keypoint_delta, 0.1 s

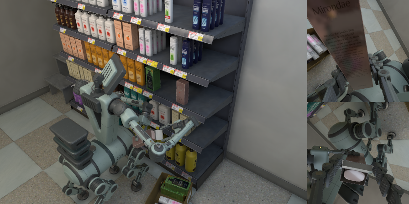R 22 1178 1285, -77 61 20, 7 39 -92, 72. L -138 1236 1305, -23 60 -76, -65 -68 -34, 43. Camera 1856, -2 58 82, 100 4 0

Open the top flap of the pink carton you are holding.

R495508504499496514502508485 L502499501506506502494495497
